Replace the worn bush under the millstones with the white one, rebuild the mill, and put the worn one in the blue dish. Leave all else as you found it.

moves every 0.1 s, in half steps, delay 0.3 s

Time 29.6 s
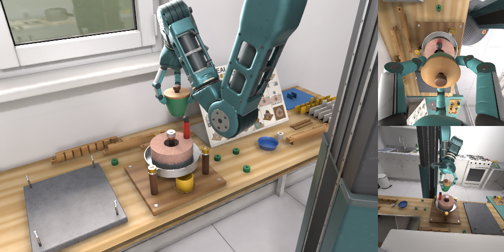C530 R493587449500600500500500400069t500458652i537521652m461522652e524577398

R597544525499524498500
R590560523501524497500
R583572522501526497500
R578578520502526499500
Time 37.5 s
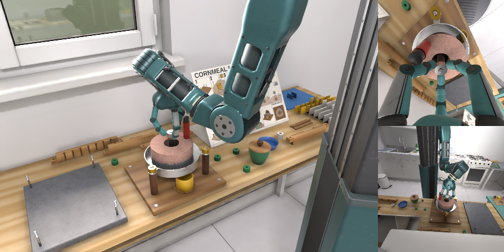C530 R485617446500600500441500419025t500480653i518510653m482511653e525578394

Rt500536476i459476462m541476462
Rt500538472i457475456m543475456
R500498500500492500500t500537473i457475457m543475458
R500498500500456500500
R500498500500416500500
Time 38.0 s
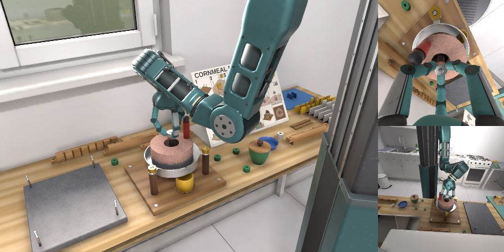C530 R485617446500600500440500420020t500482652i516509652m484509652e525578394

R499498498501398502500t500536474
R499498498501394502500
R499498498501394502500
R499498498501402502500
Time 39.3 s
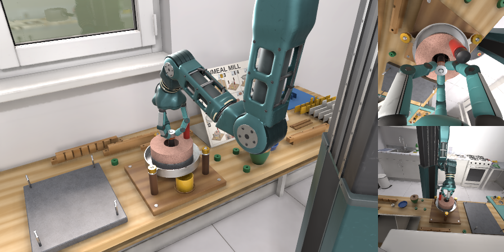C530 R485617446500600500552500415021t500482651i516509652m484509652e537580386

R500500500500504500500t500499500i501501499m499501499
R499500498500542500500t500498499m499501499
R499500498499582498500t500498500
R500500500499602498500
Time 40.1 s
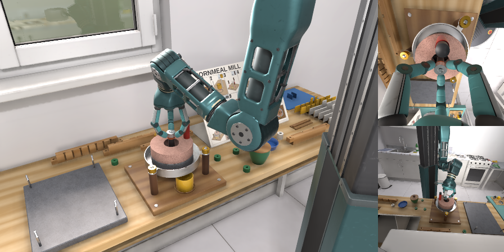C530 R485617446500600500486500401028t500477651i519511652m480511652e531580390

R500500500499522498500
Ri501501500m499501500
Rt500499500
Rt500502500i498499500m502499500
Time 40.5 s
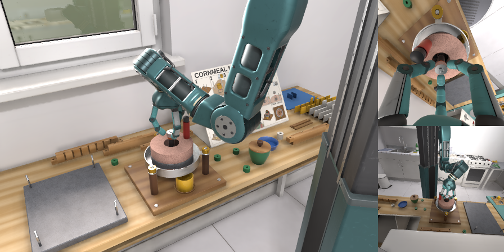C530 R484617446500600500443500418030t500477652i520512652m480512652e525578394

Rt500504500i496498500m504498500
R498500501500500500500
R500500500500502500500t500504500i496498500m504498500
Rt500499500i501500500m504498500
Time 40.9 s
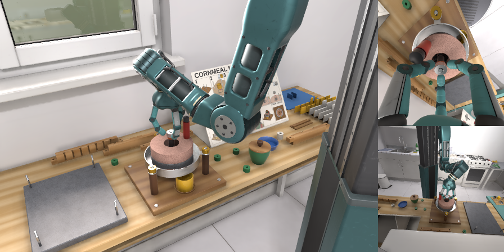C530 R485617446500600500443500418030t500477652i520512652m480512652e525578394

R500500500500502500500t500503499i497498499m503498499
R500500500500496500500t500509496i489494495m511494494
R500500500500458500500t500513494i485491492m514492491
R500500500500418500500
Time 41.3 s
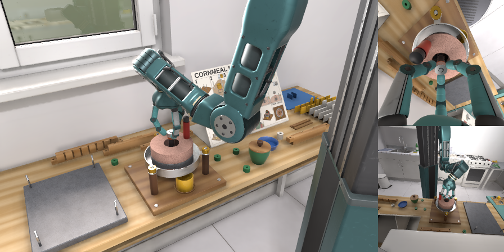C530 R485617446500600500442500419025t500479653i518511653m482510653e525578394

R502500499500400500500t500511495m513493493
R502498499501396502500t500512495i485491492m515491492
R502498499501396502500t500514494i483490491m517490491
R500498500501402502500t500515493i481489489m519489489
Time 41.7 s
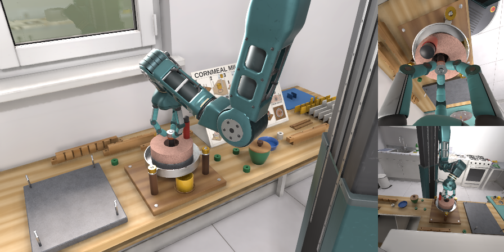C530 R485617446501600499488499401022t500481652i517510652m484509652e531580390

R500498500501438502500
hold
hold
hold
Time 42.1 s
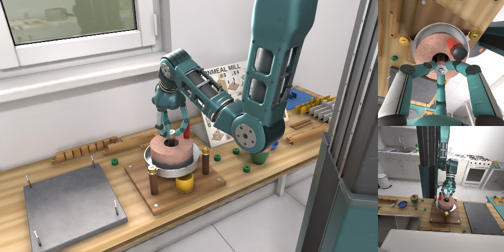C530 R485617446500600500551500414021t500481652i517510652m484509652e537580386

hold
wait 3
R500498500500498500500t500508496i490494495m510494495
Rt500499500i499500500m501500500
R500498500500498500500i501500500m499500500
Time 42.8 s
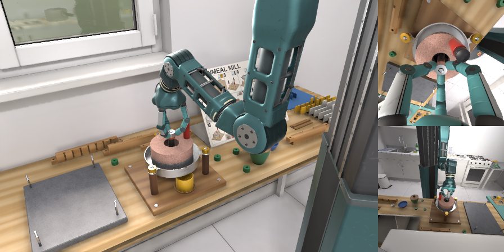C530 R485617446500600500551500414021t500481652i517510652m484509652e537580386

R500498500500504500500t500499500i501501500m499501500
R500498500500540500500t500498500i501501500m498501500
R500500500499582498500i502501500
R500500500499600498500m499501499
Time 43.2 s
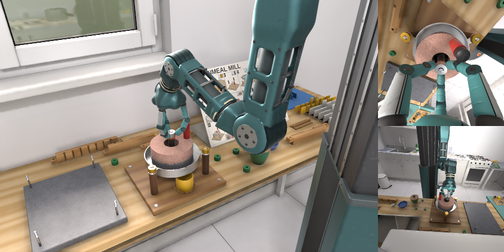C530 R485616446500600500552500415025t500479652i518510652m482510652e537580386

R498500501500604500500
R497500499500604500500t500499500m499501500
R498500501500596500500
R500500500499560498500t500499500i501501500m498501501
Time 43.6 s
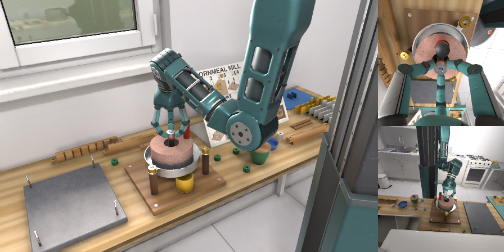C530 R485616446500600500496500400029t500477652i520511652m481511652e533580388

R500500500499522498500t500499500
hold
hold
R499500498500500500500t500502500i498499500m502499500
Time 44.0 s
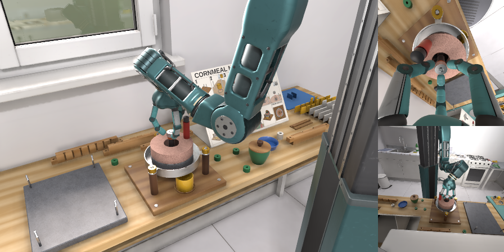C530 R484616446500600500443500418031t500476652i521512652m479512652e525578394

R499500498500502500500t500505500i496498500m504498500
R500500500
R500500500500502500500t500502500i496498500m504498500
R500500500500502500500t500499500i496498500m504497500
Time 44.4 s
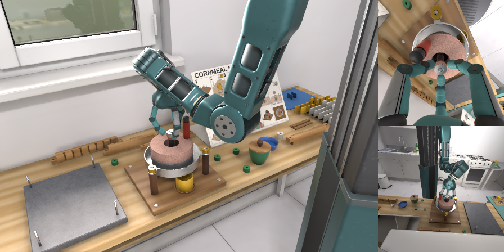C530 R484616446500600500442500418029t500477652i520511652m480511652e525578394

R500500500500494500500t500503499i497498499m503498499
R500500500500458500500t500510496i490494494m511494494
R500502500500418500500t500516493i482490490m517490490
R500500500500400500500t500517492i480488488m519489488
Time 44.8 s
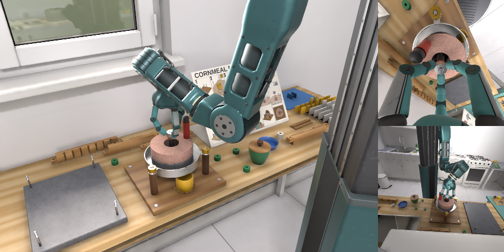C530 R484616446500600500442500419025t500478653i518510653m483510653e525578394

R502500499501396502500
R500500500501396502500
R500498500501402502500i481489489
R500498500501440502500
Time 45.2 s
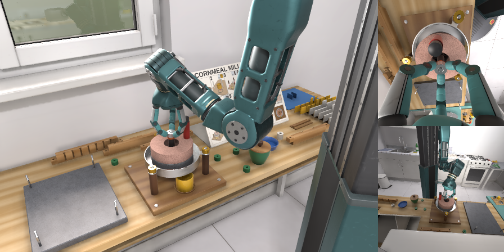C530 R484616446500600499498499400021t500480652i516509652m484509652e531580390

R498498501501478502500
hold
hold
R498498501500500500500t500512495i486491492m514492493
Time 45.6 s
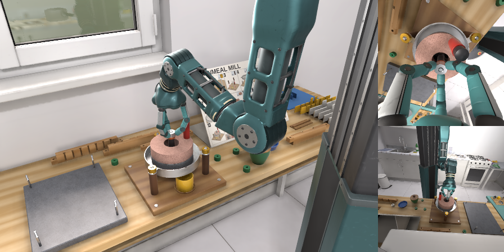C530 R485616446500600500551500414021t500480652i516509652m484509652e537580386

Rt500504499i495497498m505497498
R498498501500498500500t500499500i501500500m499500500
R498500501500504500500t500499500
R500500500499542498500t500498499i501501499m499501499
R500500500499582498500t500498499i501501499m498501499
R500500500500600500500t500498500i502501500
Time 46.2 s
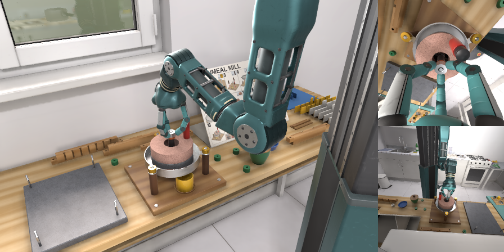C530 R484616446500600500553500415024t500479653i518510653m483510652e537580386

R500502500500604500500t500498500m498501500
R498500501500604500500i502501500
R498500501499596498500i501501500m498501501
R500500500499562498500
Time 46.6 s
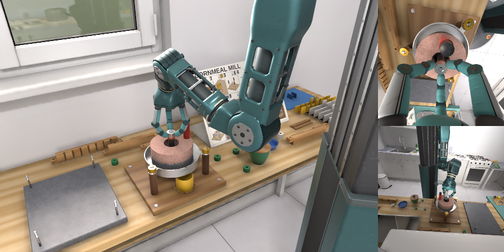C530 R485616446500600499506500400028t500477652i519511652m481511651e533580388

hold
hold
hold
hold
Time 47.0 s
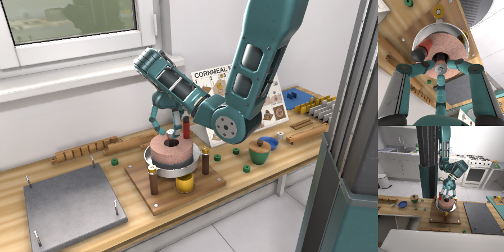C530 R484616446499600500444500417032t500475652i521512652m480512652e525578394

hold
hold
hold
R500500500500502500500t500504500i497498500m504498500
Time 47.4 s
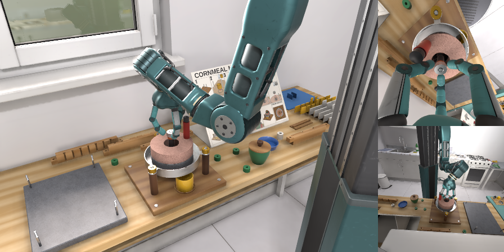C530 R485616446500600500443500418032t500475652i521512652m479512652e525578394

hold
R500500500500502500500i496498500m504498500
Rt500499500i496498500m504498500
R500500500500502500500t500499500i501500500m501500500
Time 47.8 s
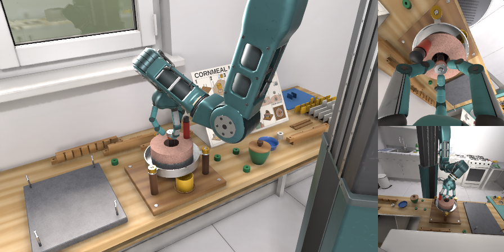C530 R484616446500600500443500418031t500476652i521512652m480512652e525578394

R500500500500496500500t500506498i493496497m508495496
R500502500500458500500t500513495i485492492m515491491
R500502500500418500500t500517493i480488489m520488488
R502500499500400500500t500515493i481489489
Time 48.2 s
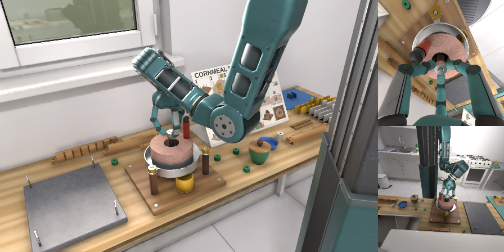C530 R484616446500600500441500419026t500477652i518510653m483510653e525578394

R502500499501396502500
R500500500501396502500
R500500500501402502500
R501498502501438502500
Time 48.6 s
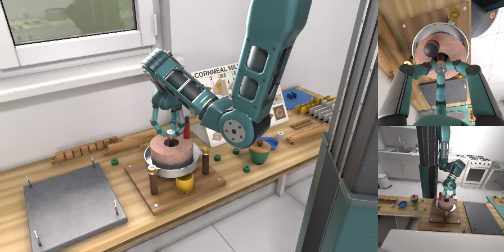C530 R484617446500600499497499400021t500480652i517510652m484509652e533580388

hold
hold
hold
R498500501500498500500t500507497i490494495m510495495
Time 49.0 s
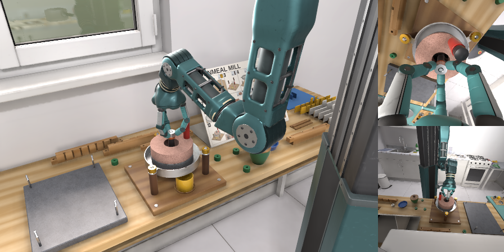C530 R485616446500600499550499414021t500480652i517510652m484509652e537580386

Rt500499500i499500500m501500500
R498498501500498500500i501500500m499500500
R498500501500504500500t500498500i501501500m499501500
R500500500500542500500t500498500i501501500m499501500
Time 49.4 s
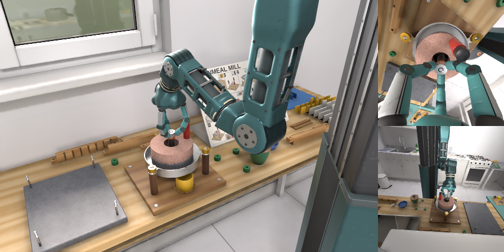C530 R484617446500600500552500414022t500480652i517510652m484509652e537580386

R500500500500582500500
R500500500500600500500i501500499m499501499
R500502500499604498500
R498500501499604498500i501501500m498501500
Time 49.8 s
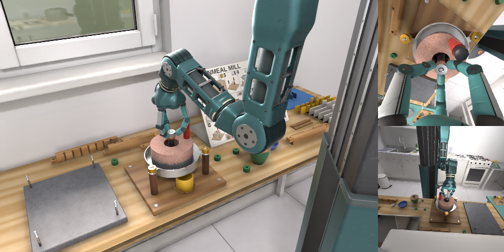C530 R484616446500600500541500409027t500478652i519511652m482510652e536580386

R498500501500596500500
R500500500502560499500
R500500500499522498500t500499500m498501500
Ri501501500
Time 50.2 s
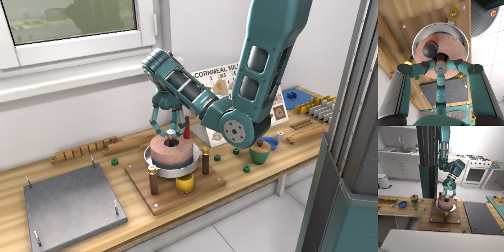C530 R484616446500600500467499406029t500477652i520511652m481511651e529579391

Rm499501500
Rt500502501i498499501m502499501
R500500500500500500500t500504501i497498501m503498501
R500500500500502500500i496498500m504498500
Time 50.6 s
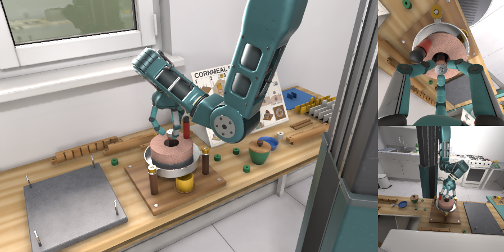C530 R484616446500600500443500418031t500476652i520512652m479512652e525578394

Rt500505500i495497500m505497500
R500500500500502500500t500501500i497498500m505497500
R499500498500502500500t500504498i496498498m503498498
R499500498500496500500t500510495i488493493m511494494
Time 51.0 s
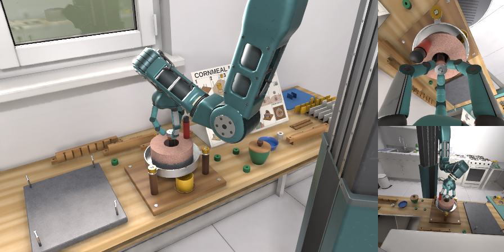C530 R484616446500600500442500418027t500479653i519511653m481511653e525578394

R500500500500458500500t500517492i481489489m518490489
R500500500500418500500t500518491i479488487m520489488
R499498498500400500500t500517492i480488488
R499498498501396502500
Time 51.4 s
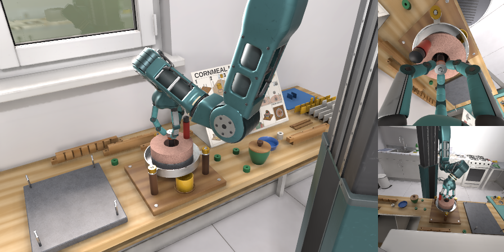C530 R484616446500600500442500418024t500479653i517510653m483510652e525578394

R500500500501396502500
R500498500501402502500
R500498500501438502500
R500498500501478502500
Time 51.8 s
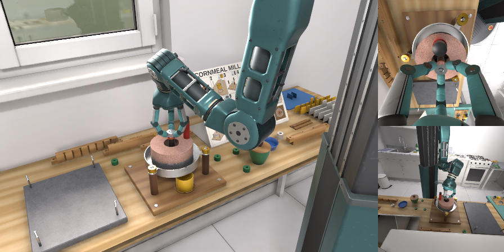C530 R484617446501600499507499400022t500481652i517510652m484509652e533580388

hold
hold
hold
hold
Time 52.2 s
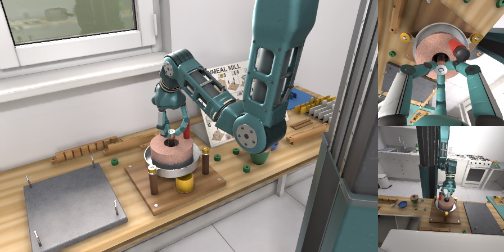C530 R485617446500600500552500414022t500481652i517510652m484509652e537580386

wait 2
Rt500508496i490494495m510494495
R500496500500498500500t500499500i499500500m501500500
Ri501500500m499500500
R498498501500504500500t500499500i501501500m499501500
R500500500500540500500t500498499i501501499m499501499
R499500498499580498500i502501499m498501499
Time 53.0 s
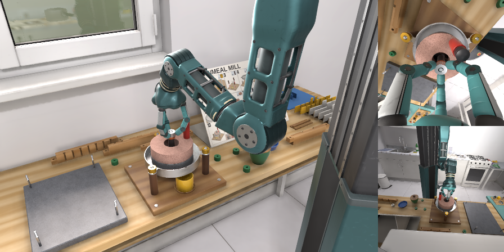C530 R485616446500600500552500415024t500479653i518510653m483510652e537580386

R499500498499600498500t500497500m498501500
R500500500500604500500m498501500
R498500501500604500500
R498500501500598500500m499501500
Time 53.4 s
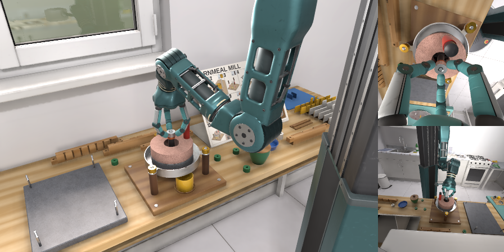C530 R485616446500600499506499400029t500477652i520512652m481511652e533580388

R500500500499562498500
R500500500
R500500500499502498500
hold
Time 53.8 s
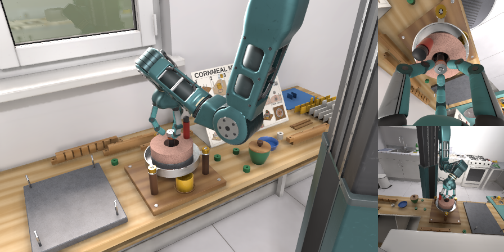C530 R484616446499600500446500416032t500475652i521512652m480512652e526579393

R500500500500500500500t500503500i499499500m501499500
R500500500t500505500i497498500m503498500
R500500500500502500500
Rt500501500i497498500m503498500
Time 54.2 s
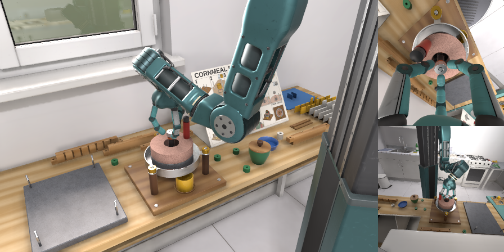C530 R484616446500600500443500418032t500475652i521512652m479512652e525578394

R500500500500502500500t500499500i496498501m503498501
R500500500500502500500i501500500m501499500
R500500500500496500500t500508497i493496497m506496497
R500500500500458500500t500514495i486492492m514492492
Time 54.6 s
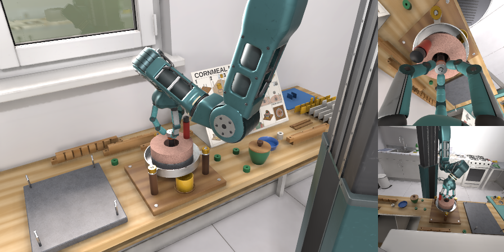C530 R484616446500600500442500419026t500478653i519511652m482510652e525578394

R500500500500418500500t500516493i483490490m516490490
R502500499500398500500t500511495i486492492m512493493
R501500497501396502500t500512494i484491491m514492492
R502500499501396502500t500514493i483490490m516491491
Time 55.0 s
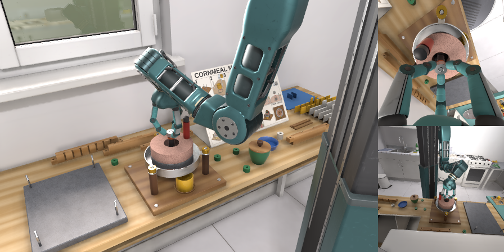C530 R484616446500600500460500408023t500480652i518510652m484509652e526579393

R500498500501402502500t500516493i481489490m518490490
R500498500501438502500
Ri481489489
hold
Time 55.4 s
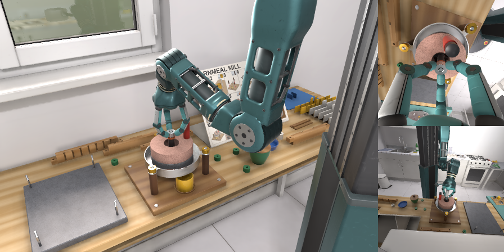C530 R484616446500600500535500406022t500481652i517510652m484509651e535580387

hold
R500498500500500500500t500508496i490495495m509495495
R500498500500498500500t500499500i499500500m501500500
Ri501500500m499500500
R500500500500504500500t500499500i501501500m499501500
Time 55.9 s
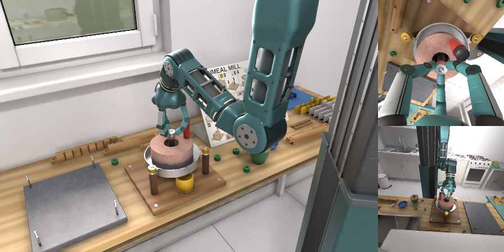C530 R485616446500600500552500414022t500481652i517510652m484509651e537580386

R500500500499540498500t500498500i501501500m499501500
R499500498497582499500t500498500i502501500m498501500
R500500500500600500500
R498500501500604500500
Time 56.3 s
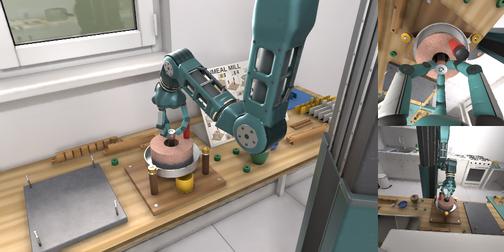C530 R485616446500600500542500409027t500478653i519511652m482511652e536580386

R498500501500604500500t500499500
R498500501499596498500m499501500
R500500500499560498500t500499500i501500500
R500500500499522498500
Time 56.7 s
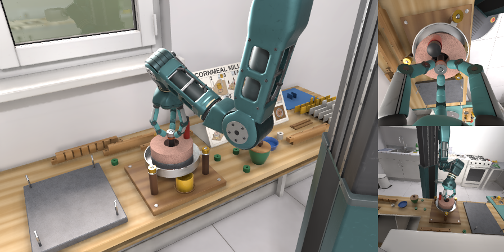C530 R484616446499600500476499403030t500477652i520512652m480511652e531580390

R500500500
hold
Rt500503500i498499500m502499500
R500500500500500500500t500505500i496497500m504498500
